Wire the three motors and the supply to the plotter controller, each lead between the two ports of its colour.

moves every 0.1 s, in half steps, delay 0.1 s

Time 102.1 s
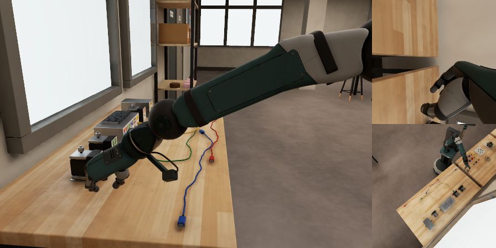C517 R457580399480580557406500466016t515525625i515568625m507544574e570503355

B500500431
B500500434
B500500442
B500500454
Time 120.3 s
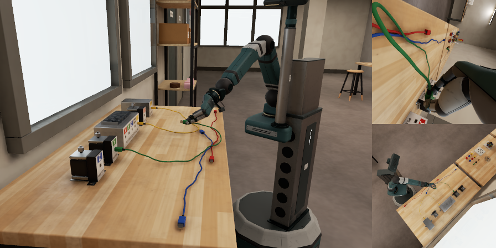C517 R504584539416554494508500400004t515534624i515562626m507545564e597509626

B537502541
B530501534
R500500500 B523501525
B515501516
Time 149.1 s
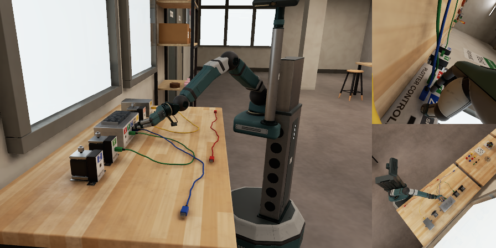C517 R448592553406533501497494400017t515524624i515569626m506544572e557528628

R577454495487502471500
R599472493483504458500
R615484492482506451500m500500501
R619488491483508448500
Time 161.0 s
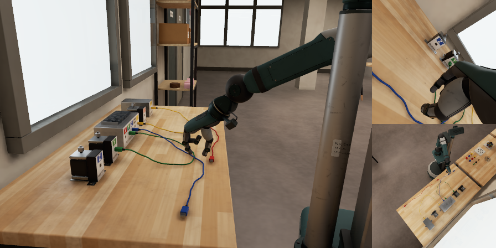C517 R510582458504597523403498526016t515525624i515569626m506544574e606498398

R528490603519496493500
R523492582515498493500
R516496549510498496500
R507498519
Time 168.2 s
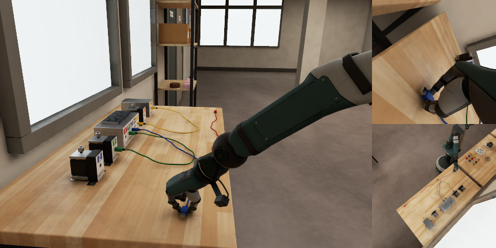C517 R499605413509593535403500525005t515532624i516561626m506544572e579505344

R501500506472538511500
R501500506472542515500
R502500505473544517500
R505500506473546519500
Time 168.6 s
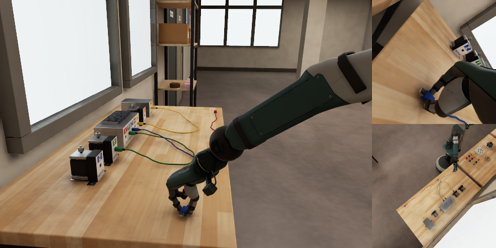C517 R499605413508598517411500546005t515532624i516560626m507544569e578506345

R507500506474546520500
R506500504478546523500
R506500504480544524500
R508502503481544526500
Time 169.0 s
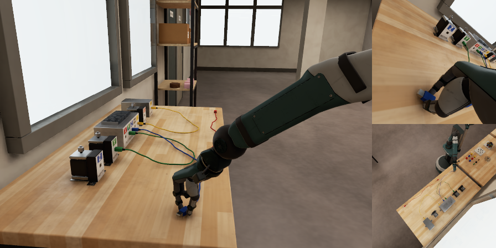C517 R500605414493600495435499576005t514532624i516560626m507544569e579506346

R508502503483544530500
R507502501486542533500
R507502501487540534500t502504499
R508504499489538538500
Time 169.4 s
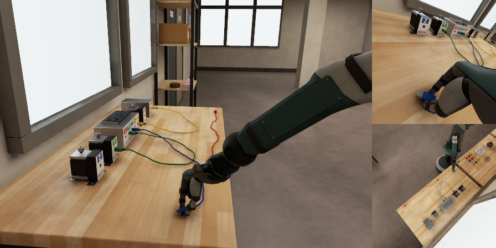C517 R500605414469594488463499593005t514532624i516560626m507544569e581505345

R508506499490536540500
R508508499493532543500
R508508499495530546500
R507510497498526549500
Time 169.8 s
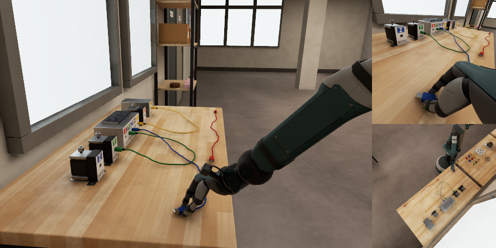C517 R500605414440580494489499599005t515532624i516560626m507544569e582504344

R505510498500522548500
R504510498501516541500
R504508498501510530500
R502504499501504517500
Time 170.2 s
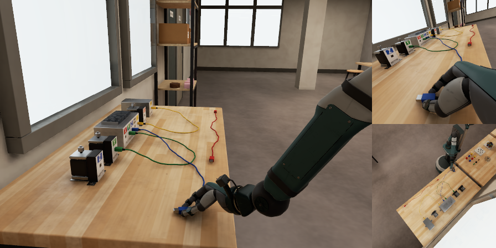C517 R501605413418557504504500600005t516532624i516560626m507544569e579506348

hold
R500502500500500500500
hold
hold
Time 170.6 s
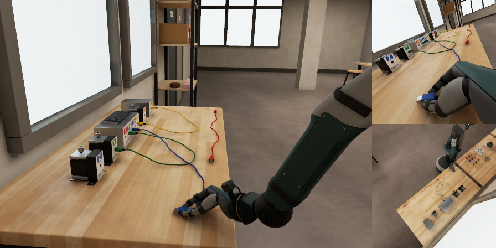C517 R501606413413548507508500600005t516532624i516560626m507544569e577508349

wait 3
R500496500
R501470502t500509498i501491497m500500499
R502442505t500512497i501488496m500500498
R519436527500506500500t500508498i501491497m500500497
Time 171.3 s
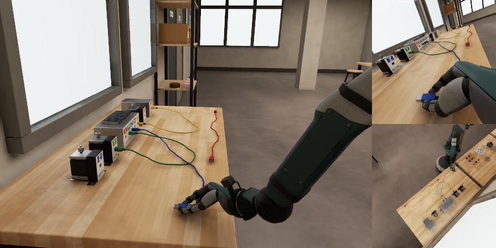C517 R501602413413548507508500600005t516532624i516560626m507544568e579506348

R535446552500512500500t500507498i501493498m500500497
R546464573500516500500
R554478585499518498500
R559486592499520498500
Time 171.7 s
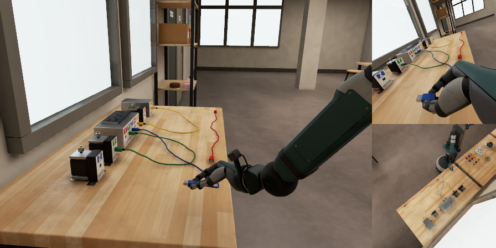C517 R507592423413548514516500599005t515532624i516560626m507544565e586503344

R560486594500520500500t501509497i502491497m500501499
R560486594502520499500t501511497i502490497m500501498
R562488593502518499500t501512497i502488496
R562488593499518498500t501513496i502487495
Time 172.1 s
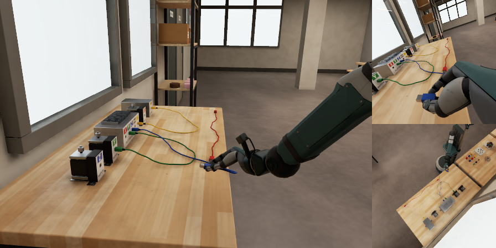C517 R520589446417549527531500595005t515532624i516560626m507545564e589504349

R562486593499518498500t501515496i502486495
R562486593500518500500
R560488589500516500500
R554488581502514499500
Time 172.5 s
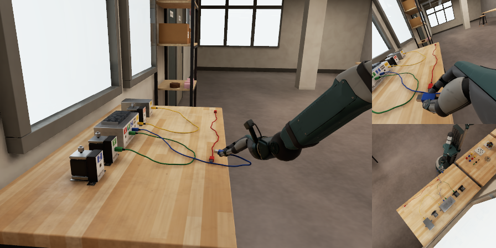C517 R533586466421550537543500590004t515533625i516559625m507545563e590507356

R548490566502512499500
R531494539t501513496i501489496m500500499
Rt501508498i501493498
Rt501507498i501494498m499500500
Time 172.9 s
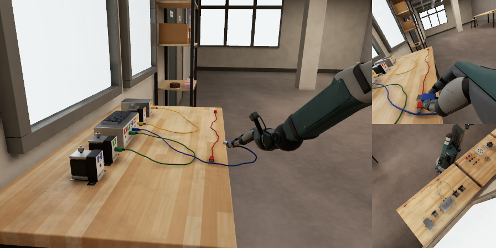C517 R540584477424550542548500587005t515533625i516560625m507545563e592509362

Rm500500501
Rm500500502 B499500501
B491500506
R500500500 B478500514
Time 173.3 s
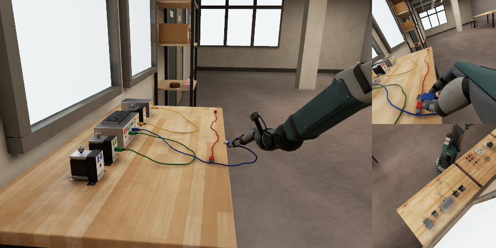C517 R541584477424550542549500587005t516533625i516560625m507545564e592509362

B470499524
B472499528
B485499520
B497499517
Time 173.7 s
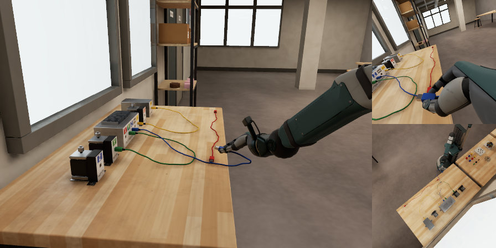C517 R531584463423550539545499589005t516533625i516560625m507545564e587509351

B501499522
R497500499 B501499534
R496498495 B500499548
B500499559
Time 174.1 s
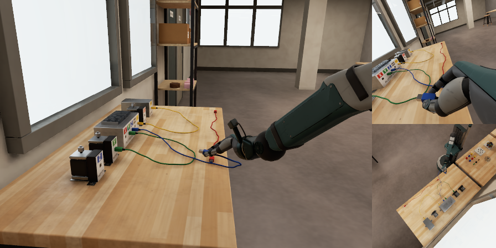C517 R519584458420550534539500592005t516533625i516560625m507545564e583509349

B499499566
R500498498 B499499570
B500499569
B500499563
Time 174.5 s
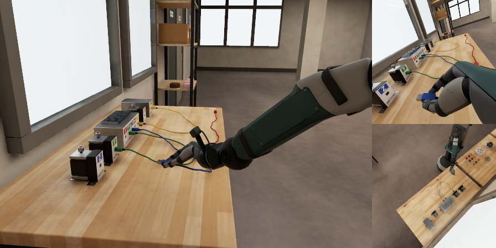C517 R485584436415550515517500599005t516533625i516560625m507545564e572510345

B500499554
B499499541
R502500502 B499499527
hold
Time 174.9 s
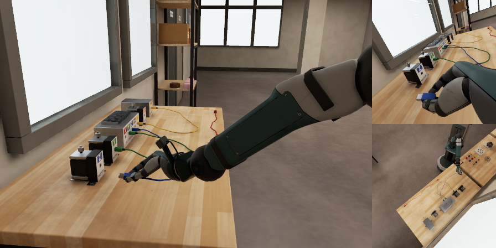C517 R465584417413550502502500600005t516533625i516560625m507545564e564509339

R502500502
hold
hold
hold
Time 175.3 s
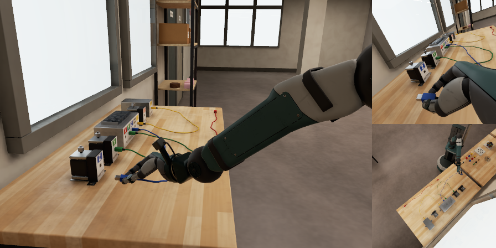C517 R464584416413550502502500600005t516533625i516560625m507545564e563510339

B500500500 E498500
E483500
E454500
E420500
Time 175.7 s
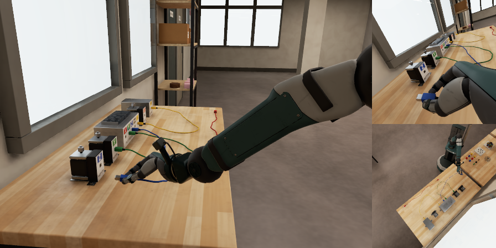C517 R464584416413550502502500600005t516533625i516560625m507545564e564510339

E390500
E371500
E368500
E380500
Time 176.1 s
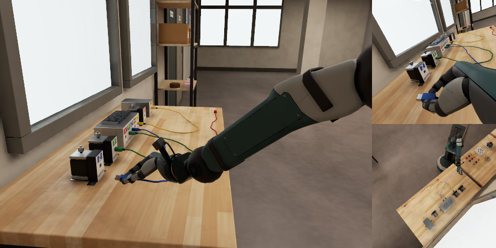C517 R464584416413550502502500600005t516533625i516560625m507545564e564510339

E407500
E443500
hold
hold
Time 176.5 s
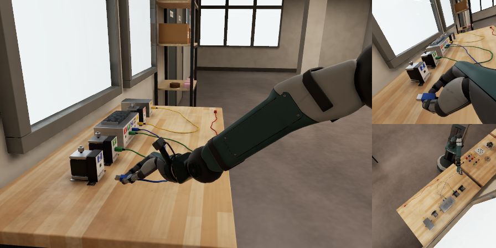C517 R464584416413550502502500600005t516533625i516560625m507545564e563510339

hold
hold
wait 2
R499506528499504499500
R497512557497506497500
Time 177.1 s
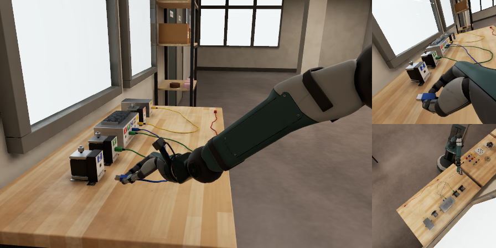C517 R464584416413550502502500600005t516533625i516560625m507545564e563510339

R494518578496508496500
R495520589496510496500
R497520596496510496500t501508498
R497522599496510496500t501509497i501491498
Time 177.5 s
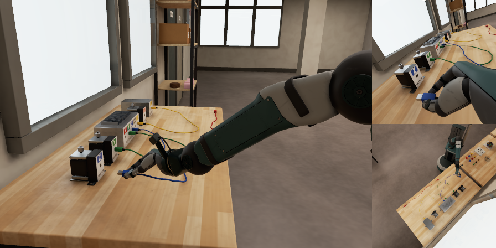C517 R463588431415552505508503600005t516533625i516560625m507545564e559516347

R497520596496510496500t501511497i501490497m500500499
R495520592496510496500t501512496i501489496
R483518576497506497500t501513496i502487496
R472516555499502499500t501514495i502486495m500500499
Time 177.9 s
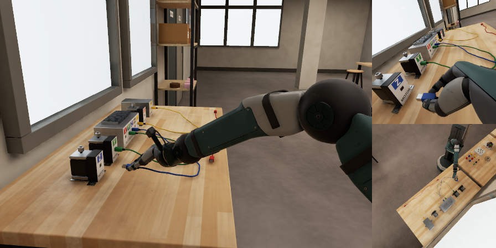C517 R461593451417555509514506599004t516533624i516560626m507545564e554527358

R465514530
R464510513500498500500
R478504504t501512496i502488496
R493500502t501508498i501492498
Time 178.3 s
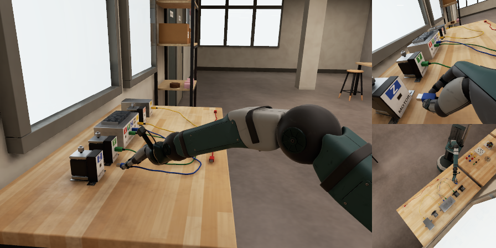C517 R453596459418556508514507599004t516533624i516560625m507545563e549538364

Rt501506498i501494498
Rm500500501
R497500500t500507498
R482500502501498501500
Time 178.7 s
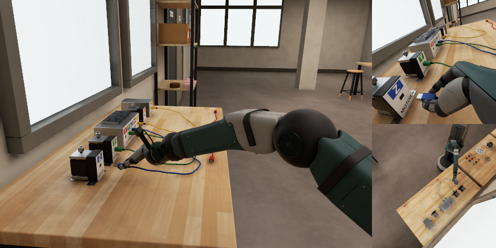C517 R452596459418556508514507599005t516533624i515560626m507545563e549539364

R465502503501496501500
R459504504503496500500
R465502503503496500500
R482502502
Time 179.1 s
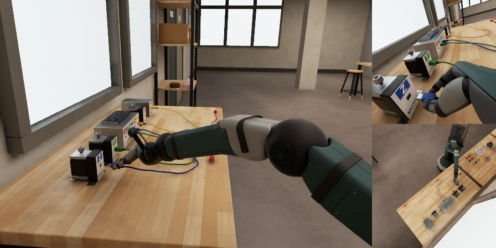C517 R446597460417556506512506599005t516533624i516560625m507545564e545545365

R494500500
hold
hold
R494502503
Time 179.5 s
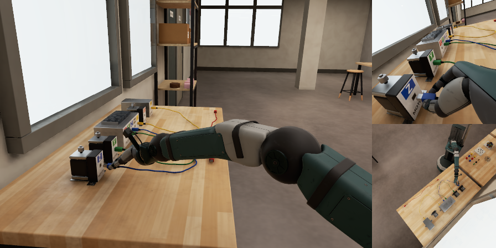C517 R444597460417556506511505599005t516533624i516560625m507545564e544547365

R489502503
R489502501500500500500
R492498500
R494498500
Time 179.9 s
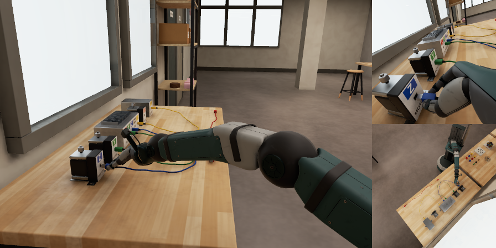C517 R442597461417556505510506599005t516533624i516560625m507545564e543550366

R494500500500500503500
R496500499499504510500
R497500497498506517500
R494502497497508521500t500508498i501492498
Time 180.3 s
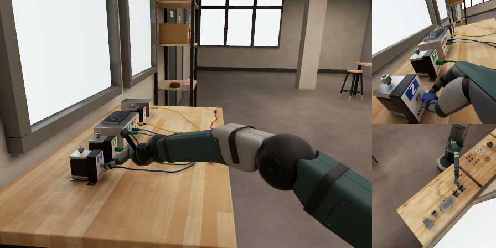C517 R441597461415553506511506599005t515533624i516560625m507545564e543551366

R494502497498508523500t501510498i501490498
R494502497498508523500t502511497i502489497
R494502497497506521500t503512497i502487496m500500499
R494500497498504514500t504513496i502486495
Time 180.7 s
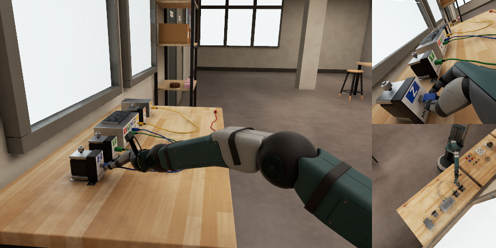C517 R440597460409541510515510598004t513533624i515560626m507545564e543550365

Rt503514496i502485495
hold
hold
R494496497t505522492i504478491m500500501
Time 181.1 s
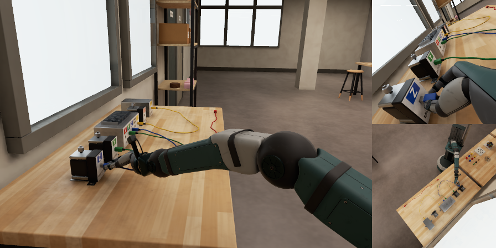C517 R440597460406533511516512598004t513534624i515560626m507545563e543550365

R490494496t506529488i506470486
R486494495501498501500t506530487i506470485
R480494495i506469485m500500499
R478496494
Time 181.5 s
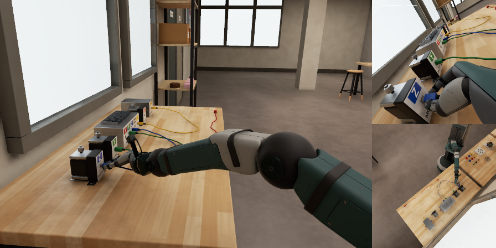C517 R439596460406533511516512598003t512535624i516560626m507545563e542550365

R476498494500498500500
R473498494
R467498492500496500500
R470500492
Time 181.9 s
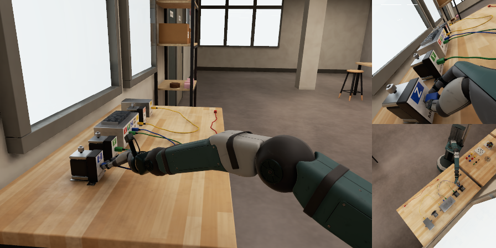C517 R438596460406534510515513598001t510536623i516560626m507545562e542552365

R477502493501498501500
hold
hold
R484502491
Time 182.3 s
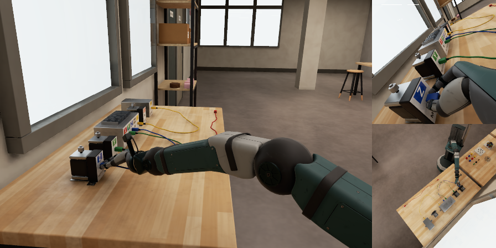C517 R437596460406533510515512598001t509536623i515561626m507545562e541553366

R490500493
R494500495500500500500
R500500494
R500500494
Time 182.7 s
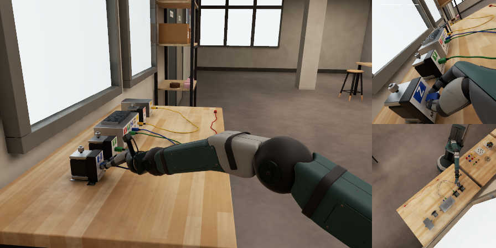C517 R437596460406533510515512598002t510536623i516561626m507545562e541552365

R500498494
R503498494
hold
R501498496
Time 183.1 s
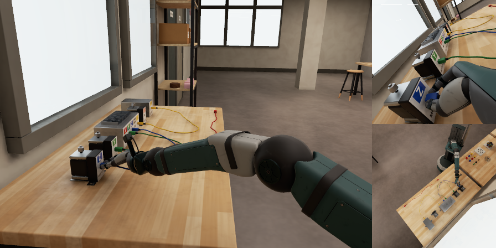C517 R437596460406533510515512598002t511536623i516561626m507545562e542551365

hold
R501498499500500500500 B500500500
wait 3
R500498500
hold
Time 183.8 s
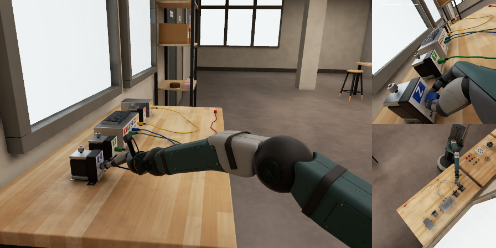C517 R437596460406533510515512598002t511536623i516560626m507545562e542551365

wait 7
R500500500t507527489i505470486m500500501
Rt506514495i503483493m500499505
Rt505498500i500501499m499499510
Rt504491501i499508500m499499507
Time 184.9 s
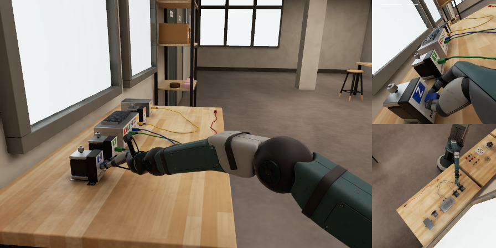C517 R437596460406534510515512598002t511535624i517560626m507544563e542552366

Rt504490501i498509500m499500508
Rt503491501i498508500m500501506
Rt501496500i499503500m500502506
Rt499500500m500501506
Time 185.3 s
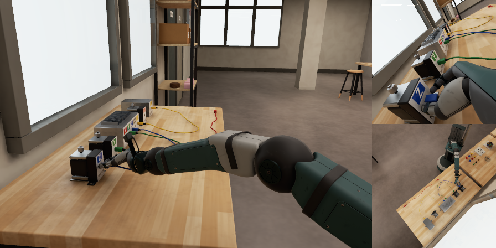C517 R437596460406533511515512598015t516525625i515568626m506543572e542552366

R503488497t499501500i500499500m500501505
R510462495
R515440489504498496500
R519438482513492485500m500500499
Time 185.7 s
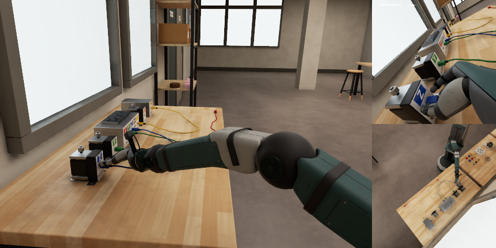C517 R438592460406534511516512598017t515525625i515569626m506544578e543548365

R520452475521486473500m500500498
R518472471529482465500
R514486467533478460500m500500498
R512492465533476457500m500499498
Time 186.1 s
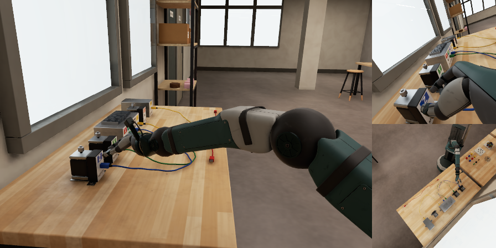C517 R443583455413548509508495600016t515525625i515569626m506544576e547537361

R512494465532476459500
R512492465533476460500
R512492465533474460500
R512494463533474460500
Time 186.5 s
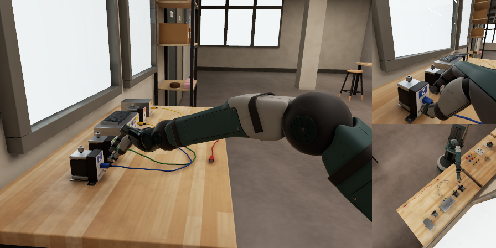C517 R446582448430570511485471595016t515525625i515568626m506543575e549530356

R512494463533474460500
R511494464532474462500
R511494464532472462500
R512496463534472463500
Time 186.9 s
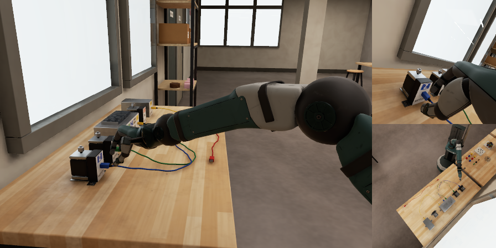C517 R450581440450584519457457580016t515525625i515568626m506543574e552524352

R512498463534472463500
R512498463534470463500
R511496461534470463500
R512498463534470463500
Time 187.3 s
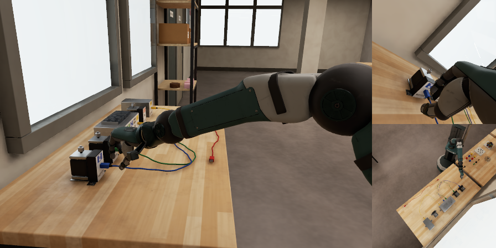C517 R454581433469589533430455556016t515525625i515568626m506543574e555519347

R514500464532470464500
R514500461534468466500
R514500461534468466500
R515500462534468466500
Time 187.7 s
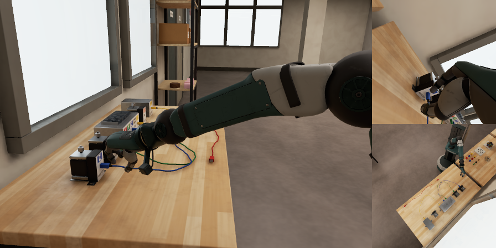C517 R457581426483585550410466527016t515525625i515568626m506543574e557514342

R515500465532468467500
R514500467531470469500
R514500470528472472500
R513502474523476478500
